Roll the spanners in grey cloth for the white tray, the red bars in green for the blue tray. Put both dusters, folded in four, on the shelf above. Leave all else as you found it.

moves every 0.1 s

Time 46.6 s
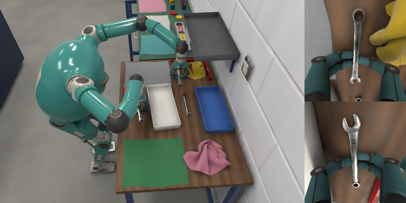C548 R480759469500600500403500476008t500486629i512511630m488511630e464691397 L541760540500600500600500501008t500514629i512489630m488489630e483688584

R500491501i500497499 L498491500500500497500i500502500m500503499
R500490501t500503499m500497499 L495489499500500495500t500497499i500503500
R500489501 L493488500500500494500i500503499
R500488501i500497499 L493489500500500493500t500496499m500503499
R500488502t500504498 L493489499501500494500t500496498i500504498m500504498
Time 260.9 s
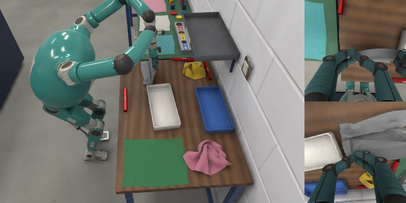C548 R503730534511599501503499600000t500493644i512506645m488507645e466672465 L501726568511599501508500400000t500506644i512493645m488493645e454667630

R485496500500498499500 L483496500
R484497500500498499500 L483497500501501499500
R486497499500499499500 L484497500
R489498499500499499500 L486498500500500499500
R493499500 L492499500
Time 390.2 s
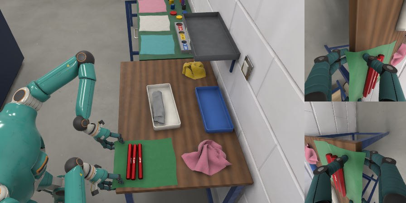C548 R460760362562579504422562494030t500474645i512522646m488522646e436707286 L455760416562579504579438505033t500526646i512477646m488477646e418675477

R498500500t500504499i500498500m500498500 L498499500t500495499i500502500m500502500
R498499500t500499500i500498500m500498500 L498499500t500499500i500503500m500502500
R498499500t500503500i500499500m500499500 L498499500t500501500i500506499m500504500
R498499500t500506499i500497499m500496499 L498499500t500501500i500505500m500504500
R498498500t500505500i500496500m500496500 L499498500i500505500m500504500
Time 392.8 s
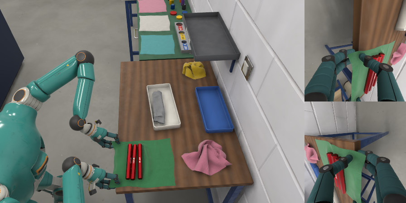C548 R458758362562579504422562494010t500485645i512512646m488512646e436707287 L452759415562578504578438505009t500518645i512492645m488490645e418675477

R501499500 L500498500
R501497502 L502496501t500496499
R500496504 L504495501t500496499i500501500m500501500
R500495504m500501500 L504494500t500495498i500503499m500503499
R500495503m500500501 L502494500t500499501i500498501m500499501
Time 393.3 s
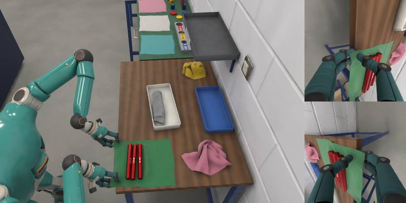C548 R458757363561579504421562494009t500486645i512512646m488512647e437706288 L453757416561579504579439505004t500512644i512491646m488491645e417674478

R499496502t500503499i500498499m500497499 L501495500t500501500i500500501m500499500
R499497501t500501500i500499500m500499500 L500497500t500501502i500497501m500497501
R499498500t500503499i500497499m500497499
Rt500506498i500495499m500495498 Lt500500501m500499501
Rt500500501i500500501m500501500
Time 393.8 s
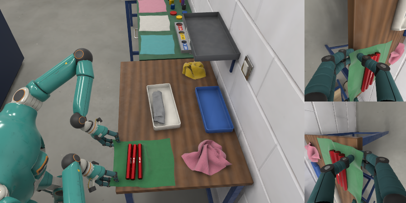C548 R458755364561579504421562494001t500490644i512509646m488509645e437705288 L453755415561579504579439505007t500512645i512489646m488488646e416673478

hold
Rm500503501
hold
Rt500499500i500501500
L500501497e502497496
R500501500t500505500i500495500m500497501 L500501495t500496500i500504500m500504500
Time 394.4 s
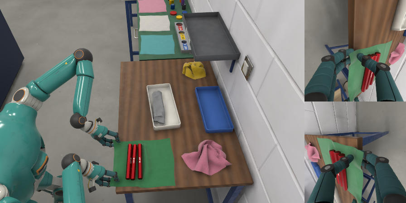C548 R458755364561579504421562494006t500487646i512511647m488511646e437705288 L453756415561579504579439505007t500512645i512489646m488488647e417672478

Rm500496501 Lt500495500i500505500m500505500
R499502500t500505500i500494500m500495500 L499501499t500495500m500505500
Rt500506500i500494500m500494500 L499501500t500495500i500505500m500505500
Ri500499499m500494499 Lt500495500i500505500m500505500
Rt500506499m500494499 Lt500495500i500505500m500505500
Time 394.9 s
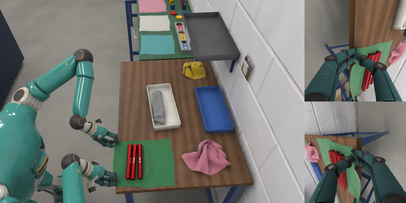C548 R457756364561579504421562494000t500494647i512506648m488507648e437705289 L453756414561579504579439505000t500507646i512494647m488494647e417672476

Rt500504498i500495498m500496498 Lt500497499i500502499m500502499
Rt500507496i500492498m500493497 Lt500493497i500506497m500505498
Rt500508496 Lt500490495i500509496m500508496
Rt500507497 Lt500489495i500510496
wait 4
R502496500500500501500 L502496500500500501500
R503492500 L504491500500500502500
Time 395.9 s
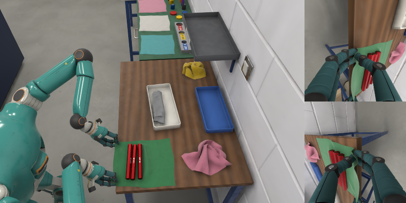C548 R457755364561579504421561494000t500494646i512506648m488507648e437705288 L453755414561579504579439505000t500506646i512494648m488496647e417672477

R504488500500500503500 L506486501500500503500
R505486501500500505500t500508496i500493497 L508484501500500505500
R508485501499500507500t500509496m500492497 L511483501499500507500
R511486500499500509500i500492496m500491496 L513484501499500510500e491488503
R514487501499501512500 L515485501499500512500
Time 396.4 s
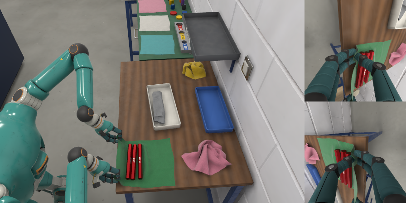C548 R461747364550587503414550494000t500494646i512504647m488507648e436699288 L458746415549587503587450506000t500506646i512494648m488496647e413667479

R515489501499501513500 L516487501499500513500
R516491502499500514500 L518490501499500514500
R516492502499500513500 L518491501499500513500
R514494501499500511500 L515494501500500511500
R511495500499500508500 L512495501500500508500
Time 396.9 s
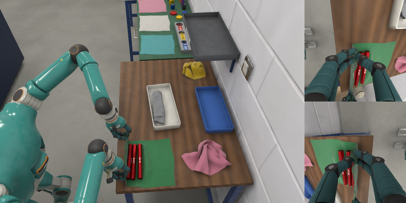C548 R469743365528596502404528494000t500494646i512504647m488506648e437697291 L467742415528596502596472506000t500506646i512494648m488496647e414666477

R506497500500500504500 L507498500500500505500
hold
hold
hold
hold
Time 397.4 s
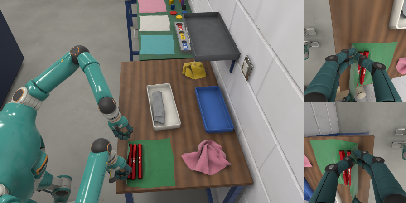C548 R470743365526597502404526494000t500494646i512504647m488506648e438696292 L468742415526597502596474506000t500506646i512494648m488496647e415667476

R503498500500500502500 L502498500499500501500
R506496500500500504500 L505497500499500503500
R508495501500500505500 L506497501500500505500
R508496500499500505500 L506497501500500505500
R508495500499500504500 L506497500500500505500
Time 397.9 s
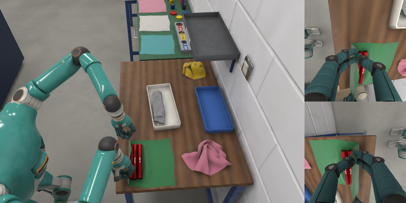C548 R472741365519598501402519494000t500494646i512504647m488506648e438696294 L470740415520598501598480506000t500506646i512494648m488496647e416668475

R507495500500500504500 L506497500500500505500
R508495500500500504500 L506497501499500505500
R508495500499500505500 L506497501499500504500
R508495500499500505500 L506496501500500504500
R506496500500500504500 L506496500500500504500
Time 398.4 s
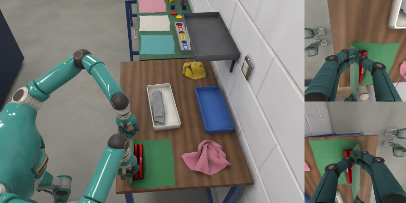C548 R476739365511599501401511493000t500494646i512504647m488506648e440695298 L473739416511599501599489507000t500506646i512494648m488496647e419669472

R504497500
L501500500
hold
hold
hold
hold
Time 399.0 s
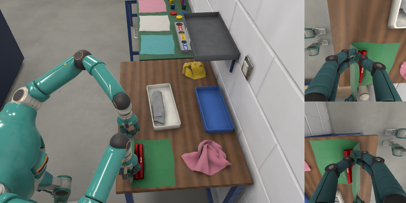C548 R477738365509600501401509493000t500494646i512504647m488506648e440695299 L474738416509600500599491507000t500506646i512494648m488496647e419670471

R500497500500500501500 L500496501500500501500
R499494500500500502500e500492503 L499493501500500502500
R499492500e500491503 L499492500
R499492499500500501500e500495502 L499492500500500501500e498495498
R499492499500500502500 L499492501500500502500e498495498
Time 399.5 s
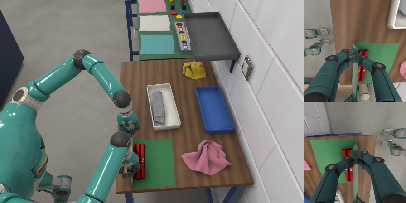C548 R477735365507600501400507493000t500494646i512504647m488506648e440692299 L473735416507600500600493506000t500506646i512494648m488496647e419669470

R500491500 L498492500
R500495500499500501500 L499496500
hold
hold
hold
